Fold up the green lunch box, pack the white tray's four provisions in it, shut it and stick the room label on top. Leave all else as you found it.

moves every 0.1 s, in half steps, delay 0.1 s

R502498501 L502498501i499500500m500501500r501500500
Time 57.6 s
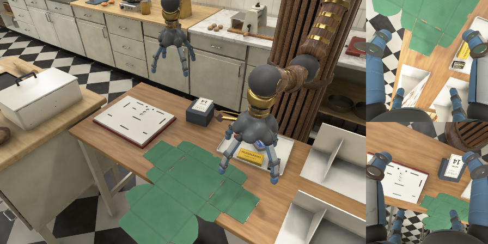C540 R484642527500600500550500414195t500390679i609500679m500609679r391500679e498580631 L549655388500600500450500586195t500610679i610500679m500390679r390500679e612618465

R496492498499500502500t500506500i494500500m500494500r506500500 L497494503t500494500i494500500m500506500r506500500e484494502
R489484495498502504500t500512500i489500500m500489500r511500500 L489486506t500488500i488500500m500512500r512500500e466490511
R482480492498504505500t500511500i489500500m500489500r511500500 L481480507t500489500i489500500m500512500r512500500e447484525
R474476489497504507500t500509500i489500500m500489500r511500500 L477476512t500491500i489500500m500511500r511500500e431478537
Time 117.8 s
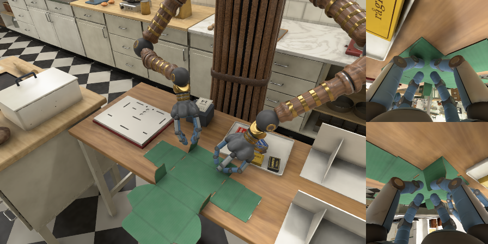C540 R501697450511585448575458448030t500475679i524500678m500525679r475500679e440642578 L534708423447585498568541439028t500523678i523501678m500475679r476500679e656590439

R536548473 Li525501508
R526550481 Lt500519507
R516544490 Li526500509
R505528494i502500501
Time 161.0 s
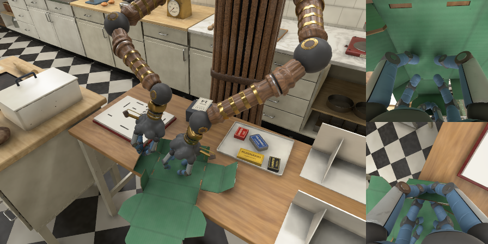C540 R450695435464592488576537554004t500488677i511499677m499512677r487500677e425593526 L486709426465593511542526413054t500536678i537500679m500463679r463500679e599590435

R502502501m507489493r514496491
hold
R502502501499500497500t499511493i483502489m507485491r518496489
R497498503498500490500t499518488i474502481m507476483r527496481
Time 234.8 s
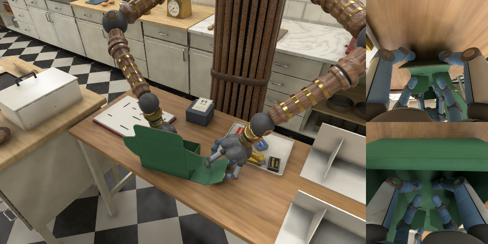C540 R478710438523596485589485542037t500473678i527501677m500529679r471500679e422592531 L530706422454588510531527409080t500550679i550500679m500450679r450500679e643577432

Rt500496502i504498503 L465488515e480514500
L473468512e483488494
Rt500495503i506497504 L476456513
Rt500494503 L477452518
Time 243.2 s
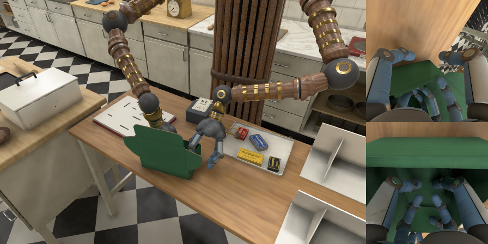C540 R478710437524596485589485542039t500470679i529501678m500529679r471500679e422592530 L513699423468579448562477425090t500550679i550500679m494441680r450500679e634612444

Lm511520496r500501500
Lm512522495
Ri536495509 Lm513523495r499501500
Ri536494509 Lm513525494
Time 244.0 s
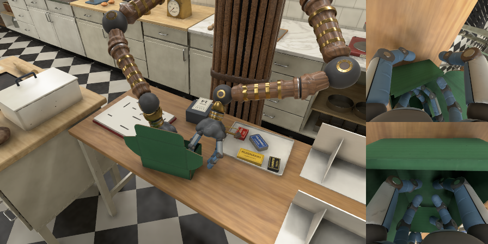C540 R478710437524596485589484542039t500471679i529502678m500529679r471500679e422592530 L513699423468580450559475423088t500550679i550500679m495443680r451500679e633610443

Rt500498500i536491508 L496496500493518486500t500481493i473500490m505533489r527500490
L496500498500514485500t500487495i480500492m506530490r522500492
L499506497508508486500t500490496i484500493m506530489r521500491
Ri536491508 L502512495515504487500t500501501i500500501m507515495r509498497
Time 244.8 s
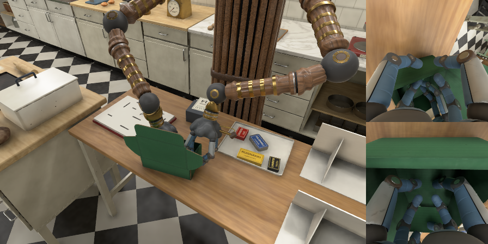C540 R479710437524596485589484542040t500469679i529501678m500529679r471500679e422592530 L509698424473587460545475414051t500535674i527500672m494464674r469506671e625601437

L503530499517502492500i507500502
Rt500501500i536491508 L503534499514502493500m502498501r493494507
L503536499514500493500e483500499
L500532500516500494500t500497500i497500500m500503500r498494506
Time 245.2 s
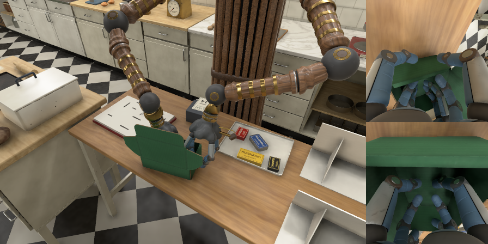C540 R479710437524596485589484542041t500469679i530500679m500529679r471500679e423592530 L509699425475592470542482411072t500545678i542500677m500454677r464506671e624599437

L500536500517502492500t500496499i496500499m500505499r499493506
L502538501517502492500t500495499i494500499m500506499r500492507
L503540503517500492500t500495498i494500498m500506498r501492506
L504542506517500492500t500495499i494500498m500506498r501491507
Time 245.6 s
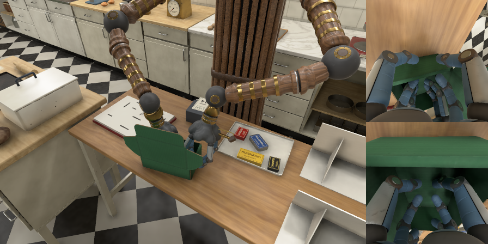C540 R479710437524596485589484542040t500470679i529500679m500529679r471500679e423592530 L507699425473593476541489409064t500541677i539500677m500457677r466509668e624598436

L503544508t500495499i494500498m500506498r502490506
L505544509512500492500i494500499m500506499r503489507
Rt500500499 L504544511511502494500t500496499i494500498m500506499r505489507
L503544512511502494500t500496499i494500498m500506499r506488507
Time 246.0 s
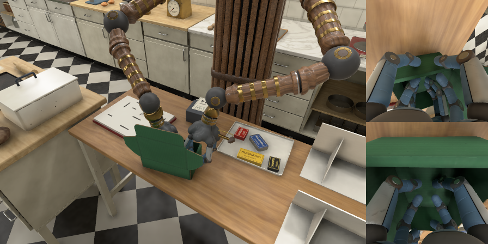C540 R479710437524596485589484542040t500470679i529500679m500529679r471500679e423592530 L506699426472594480541492409051t500535676i531500674m500464675r468512667e624599436

L505544513511500494500t500495499i494500498m500506498r507487506
Ri537490508 L505544513t500495499i494500498m500506498r508486506
Lt500495499i494500498m500506498r509485505
Lt500495498i494500498m500506498r511484505
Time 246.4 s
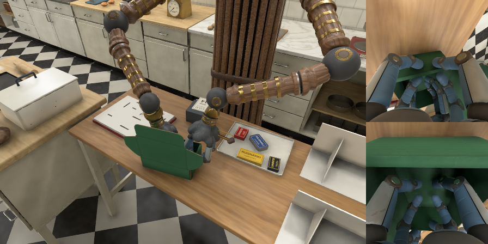C540 R479710437524596485589484542040t500470678i529500679m500529679r471500679e423592530 L505699426470593480540493409039t500530674i525500672m500471673r471516666e625600437

Lt500495498i493500497m500506498r512484504
Li492499497m500505498r513484504
L508544510512500492500t500497499i492499496m500504498r514484502
Li491499496m500504498
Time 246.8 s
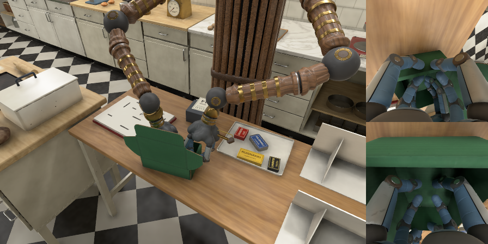C540 R479710437524596485589484542040t500470678i529500679m500529679r471500679e423592530 L505699426470593480540493409027t500524673i523501672m500478671r472516667e624600436

Li492499496m500502499
Lt500503501i498498499m500495503r508484505
Lt500507503i504498502m500489505r503484507
Lt500510504i510498504m500484506r498484509
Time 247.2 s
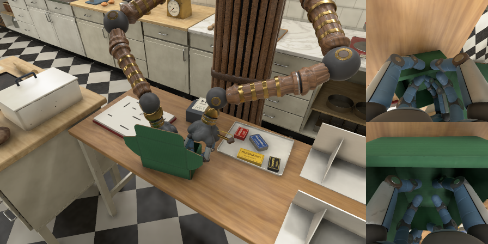C540 R479710437524596485589484542040t500470678i529500679m500529679r471500679e423592530 L505699426470593480539493408027t500525673i522502672m500478671r472516667e625599436

Lt500508504m500487505r497484510
Lm500492503
L508546510m500497501r498484509
hold
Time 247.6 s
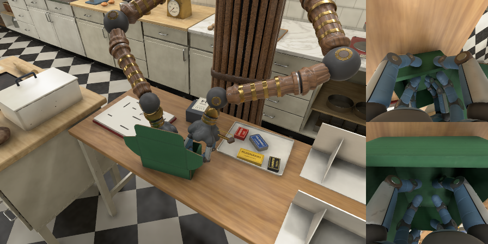C540 R479710437524596485589484542040t500470678i529500679m500529679r471500679e423592530 L505699426470593480540493409050t500534677i531500676m500464677r471516668e625600436

hold
hold
hold
hold
hold
hold
hold
hold
Ri537491508
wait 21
Ri537492508
hold
hold
hold
hold
hold
hold
hold
hold
hold
hold
L506542507r499487508
L501522503t500501500i502500501m500499500
L496502498t500505500i507500502m500496501r494487509
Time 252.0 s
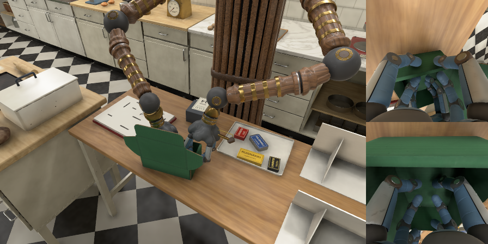C540 R479710437524596485589484542040t500470678i529500679m500529679r471500679e423592530 L506699427470593480540493409051t500534677i531500676m500464676r470516668e625600437

L496498498t500509501i512500502m500492502r487488509
L497492501t500509501i512500502m500492502r485491506
L502474505m500494502
R496514509i537489508 L505460509m500496502
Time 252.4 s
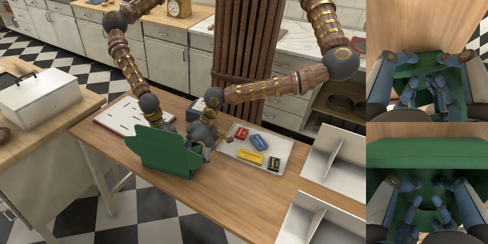C540 R479710437524596486589484542040t500470678i530502678m500529679r471500679e422592530 L505698426472595484540496408065t500542678i541500678m500458678r460503678e623598436

R495496511 L513454510500498500500m500499500e510474492
R493474510t500500501i536490508 L524454511501494503500
R493456510498498499500i528494505 L546456514502486505500
R495440506i512496501e484466506 L566456519503480508500
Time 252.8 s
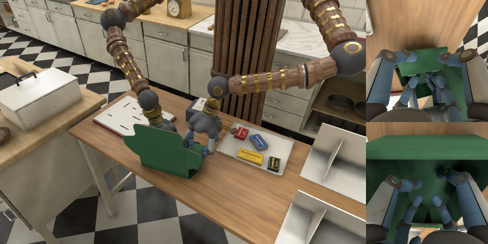C540 R477706438524596486589484542040t500470679i558492686m500529679r471500679e421590531 L509687428472595484543497410070t500545678i545500679m500455679r455500679e628593434

R500424504500498500500i479506496 L576456521502476510500
R503422503i469508494 L577460519503476508500
R503436503i471508493 L561470516504482506500
R502452501i484504495e495472498 L540478509502488505500
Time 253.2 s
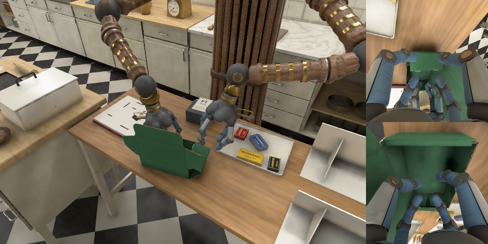C540 R477692439524596485589485543040t500470679i546496684m500530679r471500679e416580534 L523678432469593480557502418070t500545678i545500679m500455678r455500679e647593437

R497476501e501488494 L517490506
Ri497501499e503504497
R499502502 L499502502501500498500
L501502503
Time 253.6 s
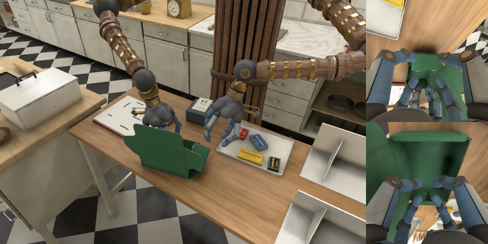C540 R477685439524596486589484543040t500470679i531500679m500530679r471500679e415576534 L528675433468592479561504421070t500545678i545500679m500455678r455500679e653593439

hold
hold
R503500503 L504500502
R503500503 L505500502
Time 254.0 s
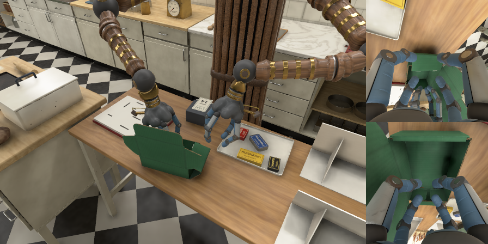C540 R477685439524596486589484543040t500470679i530500679m500530679r471500679e415576534 L528676433468593480561504421070t500545678i545500679m500455678r455500679e653593439

hold
hold
R501518503 L501502494504494511500t500502500i501500500m500498500r498500500
R501538503 L499504487508488521500t500505500i505500500m500495500r495500500
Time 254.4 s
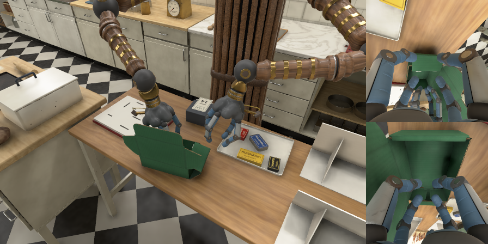C540 R477685439524596486589484543040t500470679i530500679m500530679r471500679e415576534 L528676433467592480561505421070t500545678i545500679m500455678r455500679e654593439

R502552501e514532489 L499506482509486528500
R499560502e517536488 L500508480510484531500
R501566503e519546491 L501508478512482532500
R499564502497500501500e519544493 L498510479511482534500
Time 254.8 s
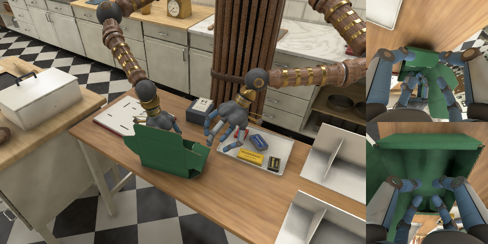C540 R477698439524596486589484543040t500470679i530500679m500530679r471500679e417583533 L527677429451585482567524430079t500550679i550500679m500451678r451500679e664603448

R499554502e517536492 L497516483512484532500
R498542504 L498524486511486529500
R498534504 L499544488511488525500
R499528502 L499564493511490518500
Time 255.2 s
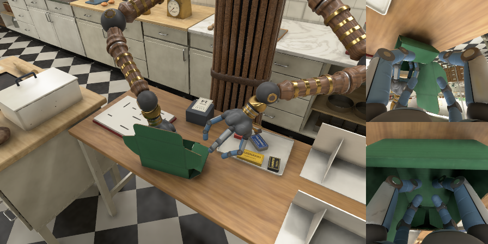C540 R477709439524596485589484543040t500470679i530500679m500530679r471500679e420591532 L526681424435574483567545441080t500550679i550500679m500450678r450500679e672615459

R503518503 L498570495510492516500e494536528
Ri503498502 L494568499509492513500e490532522
Rt500497501 L477546507504494506500
Ri504497503 L460518517498498499500
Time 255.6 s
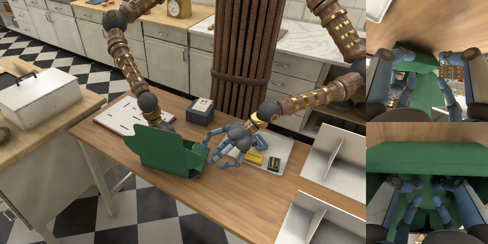C540 R476710439523596485589486543037t500473678i527502677m500530679r471500679e421592532 L525696423428568484565557449080t500550679i550500679m500450678r450500679e672623467

Rt500496502i505497503 L450500524492500490500
L449494525486498483500
Rt500495503i506496504 L453492523482496477500i500499500
Ri507496504 L460492517482492472500
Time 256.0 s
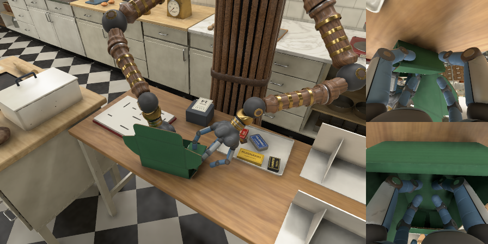C540 R476710439523596485589486543038t500472677i527502677m500530679r471500679e421592532 L514696428434572479570547446080t500550679i550501679m500450678r450500679e663631468

Ri508496504 L474494510485484471500i500498500
Rt500495503i509496505 L485496504489476471500
Rt500494503 L488502501493476477500
Ri510495505 L490510502495478482500i499498500
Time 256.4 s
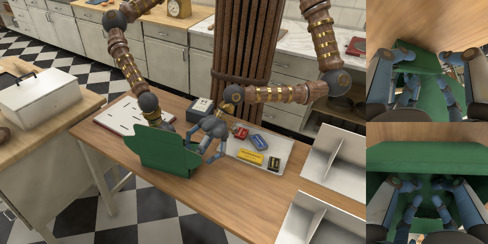C540 R476710439523596485589486543038t500472678i527501677m500530679r471500679e421592532 L510696429454582465584526452080t500550679i550501679m500450678r450500679e647636466

Rt500493503i511495505 L493518506495486487500
L494520508493494490500i500497501
Ri512495505 L501518503492504490500
R503516503i513495505 L505510498488514488500
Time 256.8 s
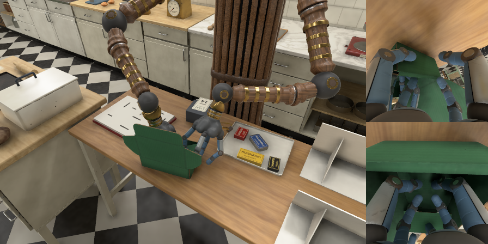C540 R476710439523596485589486543038t500471678i527501678m500530679r471500679e421592532 L509700429465584459589516458080t500550679i548501679m499450678r450500679e638638466

Rt500493503 L512506492484522486500
Ri514495505 L516506490481526483500i501500500m501500501r500499500
Rt500492504i515495506 L515504487481526483500i501501499
L515502487480526482500i500502499m502502500
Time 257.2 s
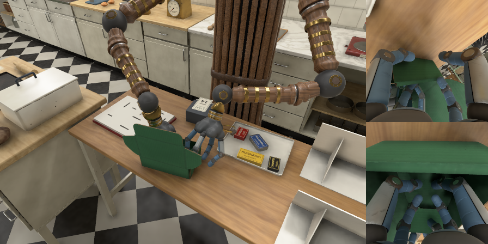C540 R476710439523596485589486543038t500471678i527501678m500530679r471500679e421592532 L511701427467582454581500442082t500550679i550498679m499448679r450500679e638634461

Ri516495506 L515500487480526480500
Ri517494506 L512498488480526480500i500501500m502505499
L507492490485528480500
Rt500491503i518494506 L500486491489530480500m503506498
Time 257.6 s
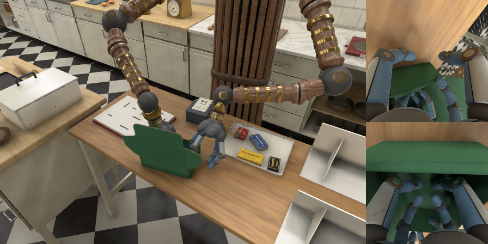C540 R476710439523596485589486543038t500472679i527501678m500530679r471500679e421592532 L514701424468580448566480428084t500550679i549500679m498446680r450500679e638626454

L493486492490530478500m505509498
Rt500490504i519494507 L489488495489530480500m506511497
R502516505501498498500i520494507 L488490497492526483500m506513497
L493492497493520486500m506514496
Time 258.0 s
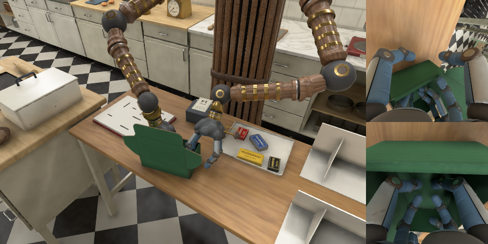C540 R477710439523596485589485543039t500471678i527500678m500530679r471500679e421592532 L512699423469580449547466419086t500550679i550500679m497444680r450500679e634616446

Ri521495507 L499494497m506514496
Ri521495507 L503494497499504497500m506515496
Ri522495507 L503496497m506516495
hold
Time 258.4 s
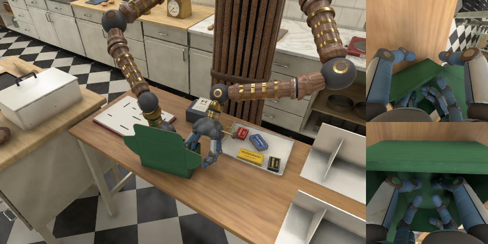C540 R477710439523596485589485543039t500471679i527499678m500530679r471500679e421592532 L510698423469580449537461416085t500550679i550500679m499445680r450500679e631612443

Ri523495507 Lt500498500i498500500m504509497r502500500
Rt500490504 L503496499502504496500t500497499i494500498m502510497r506500498
Ri524496507 L500498500502508495500t500491497i487500496m501517495r514500496
L497502501507506494500t500485495i478500492m502527491r522500492
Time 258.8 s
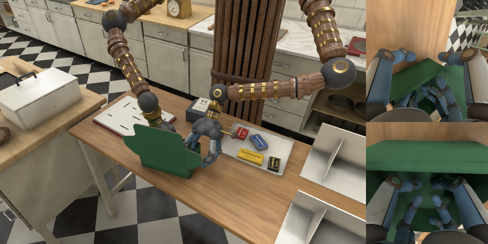C540 R477710439523596485589485543040t500470679i528499678m500530679r471500679e421592532 L509698423469581450535461415081t500547678i546500678m498447679r454500678e630612443

R501518503i524496507 L498506499511502494500t500485495i479500492m502528490r521500492
Ri525497507 L499508497514500493500t500488496i482500493m504528489r518500493
Ri525497508 L503512497514500493500t500496498i494500498m504519492r512499495
L506518496516500494500t500499500m504514494
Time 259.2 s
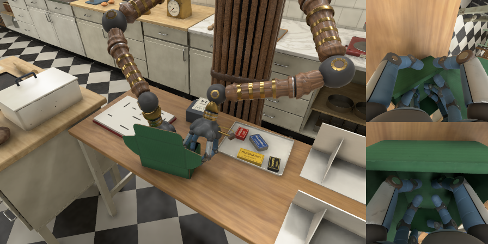C540 R477710439523596485589485543040t500470679i528499678m500530679r471500679e421592532 L507699424471585457532466412047t500531672i523500669m496464675r467504673e627609441

L508522497517500492500t500506502i508500504m504505498r503496500
Ri526497508 L508524497518498490500t500510504i513500506m504498501r497495503
Ri526498508 L507526499518498490500t500513505i517500507m504491503r492494506
Rt500491503i527498508 L507530499519496491500i514500504m504491503r491495506
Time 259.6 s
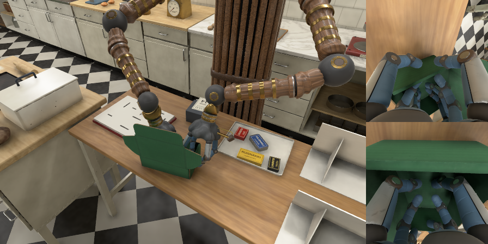C540 R477710439523596485589485543040t500470679i528499678m500530679r471500679e421592532 L508701425474590465531474409054t500538675i531500674m495464674r465502673e626608440

L503516499518494495500t500499501i502500501m505500501r501499501e482492496
Rt500492503 L500508504513494495500t500495499i496500499m503506499r505500499e484494497
Ri526498508 L499504506508494497500t500494499i493500499m503508499r507500499e487502501
L500504504505492498500t500495499i493500499m502508498r507500499
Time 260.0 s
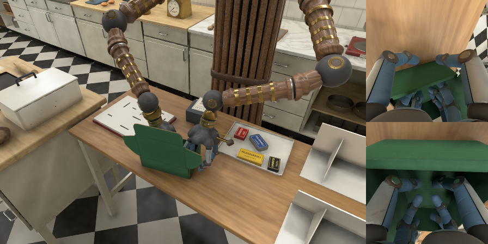C540 R477710438523596486589485543041t500469679i530499678m500530679r471500679e421591531 L508705425478594474534483408059t500539677i537500676m498460676r463500676e623607440

Rt500494502 L500504504505492498500t500495499i493500498m502508498r507500498
L500504504505492498500t500495498i493500498m502509497r509500497
L501506503505492498500t500494498i493500498m502509497r510500497
Rt500495502i527498508 L501506503505494498500t500495499i494500498m502509497r510501497
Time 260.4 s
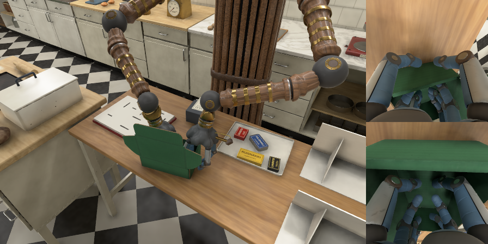C540 R477710438523596486589485544041t500469679i529500678m500530679r471500679e421592531 L507705426481595477539486409047t500533675i529500674m499467675r468499675e621608441

L499504502503498497500t500495499i494500498m501509497r510501497
Rt500496502 L499504502502500496500t500495499i494500498m501510497r511501496
L501504503t500496499i495500498m501509497
L501504503499498497500t500495499i494500498m501510497r511501496
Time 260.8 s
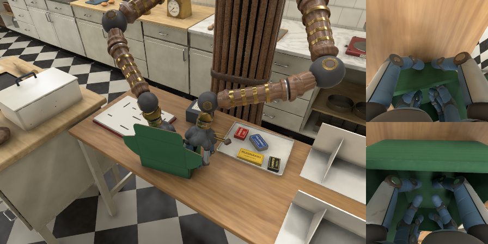C540 R477710438523596486589485544041t500469679i529500678m500530679r471500679e421592531 L506706427483596479540487409034t500527674i522500672m499473673r474499674e619609441

Rt500496502 L501504503t500497500i497500500m501507498r508501497
Rt500497502 L501504503499498497500t500495498i494500498m501510496r512502495
Ri527498509 L501506503t500498500i498500500m501506498r507502497
L499506502499500497500t500494498i492500497m502512495r513501494
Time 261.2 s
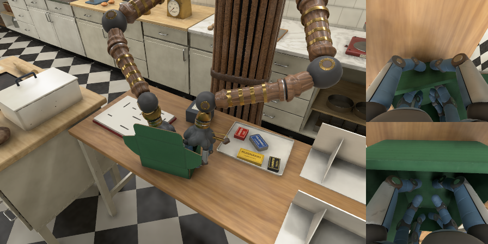C540 R477710438523596485589485544040t500470679i530500678m500530679r471500679e421592531 L506707428485596478541486410023t500522672i516500670m498479672r480499672e617609441

L501504503t500497500i496500499m502507498r509501497
Rt500497501i528497508 L501504503t500495498i492499496m502510495r512501494
L499504502498498499500t500496498i492498496m502510495r511502494
L499504502t500492497i487498494m502514493r515502492
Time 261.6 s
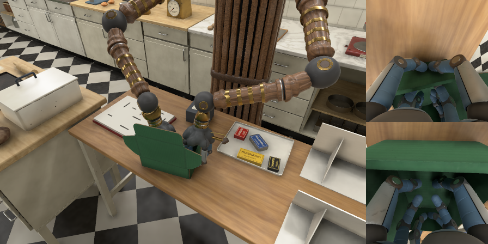C540 R477710438523596486589485544040t500470680i529500679m500530679r471500679e421592531 L505708428486597478540485410015t500518672i514502670m498483671r484498671e615609441

L498502504t500492496i487497493r515502492
Rt500498500 Lt500491496i486496492m502513493r515502491
Lt500491495i486495491m503513492r516503490
Ri529498508
L497502501
Rt500499500 Li486494491
L496502500
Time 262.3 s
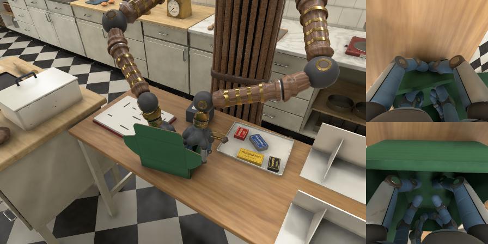C540 R477710439523596486589485544041t500469679i529500679m500530679r471500679e422592531 L505708429487596477541484410012t500517672i513504671m498485671r486498671e614609441

Rt500500501 Lr515504491
Lm504513492
Rt500501500i530497508
Li485493491
Lr515505491
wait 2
L496506500
Rt500501500i531497509 L496508500498500499500
L496510500496498498500i485492490r515506490
